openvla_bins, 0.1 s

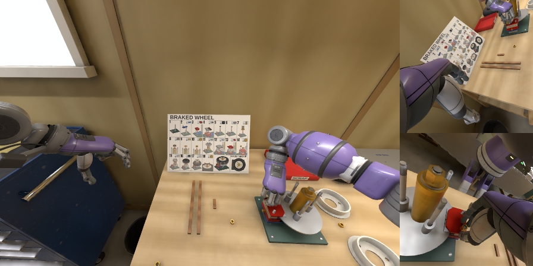R 253 232 481, -1 84 55, -38 50 -78, 17, tips 15 31 124, 24 63 125, 7 62 125, -10 41 66. L -263 112 391, 0 84 54, -72 38 -58, 75, tips 15 -2 125, 24 -92 126, 7 -92 126, -10 -40 66. Base. Head 1 33. Camera 1373, 0 -84 -54

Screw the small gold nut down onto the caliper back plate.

128 128 128 128 129 129 31 128 130 128 128 126 128 128 126 128 128 128 128 128 128 128 128 128 128 197 128 128 128 128 128 128 128 128 128 128 128 128 128 128 128 128 128
